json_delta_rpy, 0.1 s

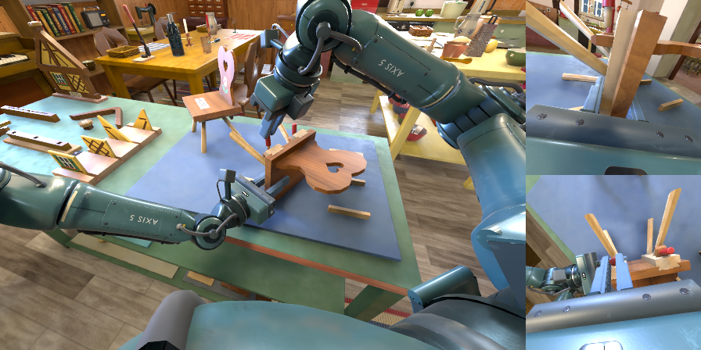R 450 -164 198, 37 17 -91, 42 -91 0, 10. L 432 -186 74, 43 -90 0, -90 -43 0, 29. Base. Head -20 43. Camera 106 -28 415, 69 -25 -68, -34 -94 0

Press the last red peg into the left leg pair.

{"right": {"position": {"x": 0.1, "y": 0.0, "z": -2.6}, "rotation": {"roll": -0.2, "pitch": 0.3, "yaw": 0.3}, "grip": 0.00}, "left": {"grip": 0.01}}
